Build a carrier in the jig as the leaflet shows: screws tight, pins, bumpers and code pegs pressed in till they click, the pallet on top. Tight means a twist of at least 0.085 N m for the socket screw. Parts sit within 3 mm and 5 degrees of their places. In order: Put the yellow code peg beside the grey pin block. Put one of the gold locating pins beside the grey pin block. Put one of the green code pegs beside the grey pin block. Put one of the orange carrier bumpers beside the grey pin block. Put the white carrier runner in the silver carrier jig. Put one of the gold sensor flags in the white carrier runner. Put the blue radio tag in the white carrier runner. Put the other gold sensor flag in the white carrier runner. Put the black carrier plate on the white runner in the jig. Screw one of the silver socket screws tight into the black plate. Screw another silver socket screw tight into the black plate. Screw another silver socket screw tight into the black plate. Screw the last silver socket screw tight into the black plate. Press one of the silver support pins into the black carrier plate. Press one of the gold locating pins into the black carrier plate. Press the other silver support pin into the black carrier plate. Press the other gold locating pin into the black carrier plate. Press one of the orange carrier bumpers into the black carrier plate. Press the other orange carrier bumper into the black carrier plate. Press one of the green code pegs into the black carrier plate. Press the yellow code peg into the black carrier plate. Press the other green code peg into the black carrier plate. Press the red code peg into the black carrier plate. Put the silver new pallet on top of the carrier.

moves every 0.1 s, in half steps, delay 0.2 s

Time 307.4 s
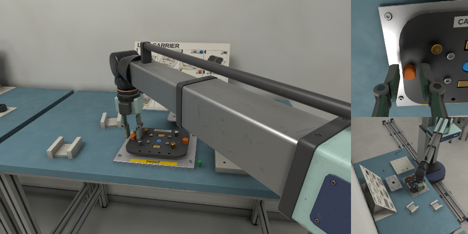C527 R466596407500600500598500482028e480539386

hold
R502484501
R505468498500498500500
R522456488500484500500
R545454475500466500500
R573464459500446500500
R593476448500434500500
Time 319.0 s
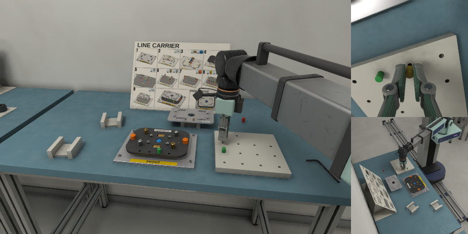C527 R539593402500600500541500591011e545537378

R393476460500428500500
R384488456500426500500
R380496455499424502500
R382502456499424502500
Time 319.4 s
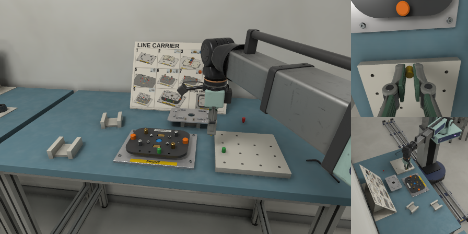C527 R526586397501600500511500599011e534530374

R390510457499428502500
R401518461500434500500
R425526471500448500500
R451530482500460500500
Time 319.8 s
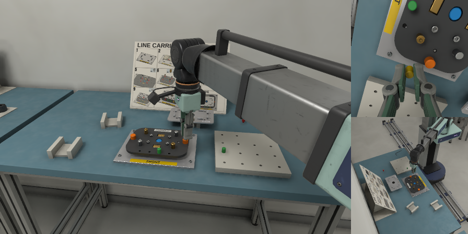C527 R507586390500600500467500595011e517530367

R476524490
hold
R496504498
hold
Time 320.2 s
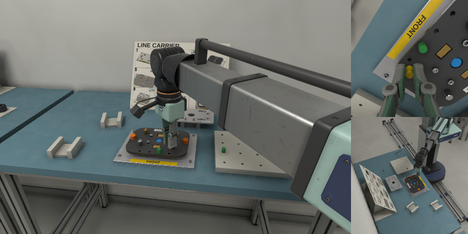C527 R497589386501600500445500584011e509534364

hold
R500510500500498500500
R500520500
R500526500
R500526500
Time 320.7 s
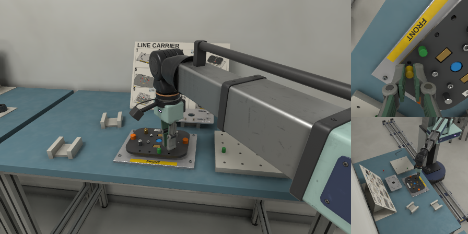C527 R496591386500600500443500582011e508535364

R501524498
R500524500
R500522500
hold
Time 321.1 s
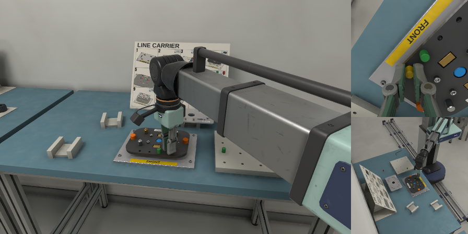C527 R496594386500600500442500582011e508538364

hold
R500504500
R500498500
R500496500
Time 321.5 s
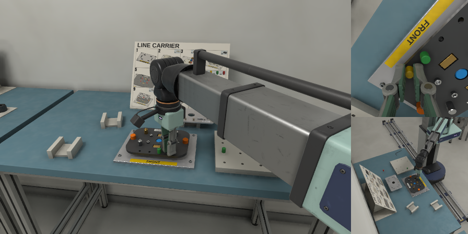C527 R496595386500600501442499582011e508539364

hold
hold
R500498500499500502514
R500500500499500502511
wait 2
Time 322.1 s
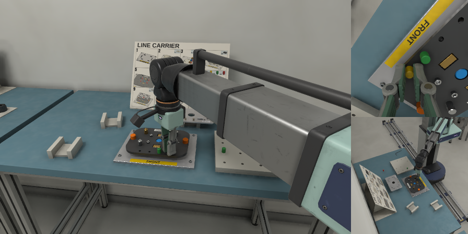C527 R496595386500600500442500582011e508539364

hold
hold
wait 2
R500484500
R502468501
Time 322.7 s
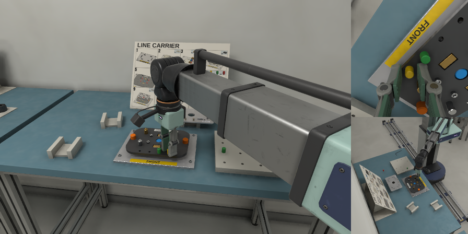C527 R496595386499600500442500582022e509539364

R506460500
R515466500500502500504
R536478502500514500500
R558488507500528500500
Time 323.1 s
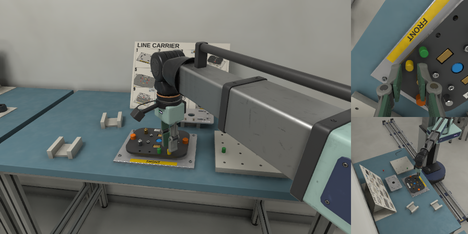C527 R496591386499600500442500582022e509535364

R587494510500546500500
R606498511500558500500
R621500511500568500500
R625502513500570500500
